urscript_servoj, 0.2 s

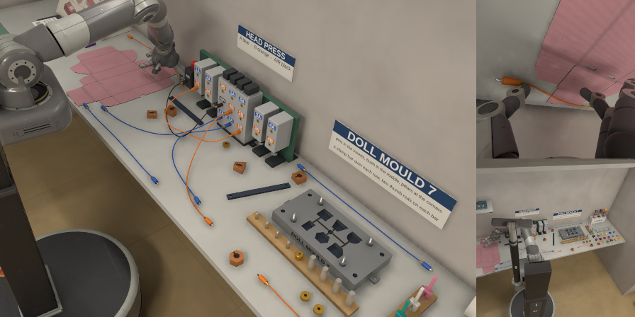R joints -5 74 40 78 -72 26 -58, 682 417 34, 26 36 -89, -56 81 16, 96, tips 0 -61 176, 30 123 159, 0 58 178, -30 125 157. Torso joints 867. Base. Camera -28 -1224 1107, 42 62 -66, 86 -51 6
servoj([-0.0923, 1.2992, 0.6934, 1.3568, -1.2617, 0.4487, -1.0167])
rq_move(94)
set_thumb([0.000, -0.061, 0.176])
set_index([0.030, 0.123, 0.159])
set_middle([0.000, 0.058, 0.178])
set_ring([-0.030, 0.125, 0.157])
set_torso([0.867])
set_base([0.000, 0.000, 0.0000])

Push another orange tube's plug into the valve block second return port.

servoj([-0.1177, 1.2442, 0.6398, 1.4529, -1.2873, 0.3787, -0.8796])
rq_move(95)
set_thumb([0.000, -0.060, 0.177])
set_index([0.030, 0.125, 0.156])
set_ring([-0.030, 0.124, 0.156])
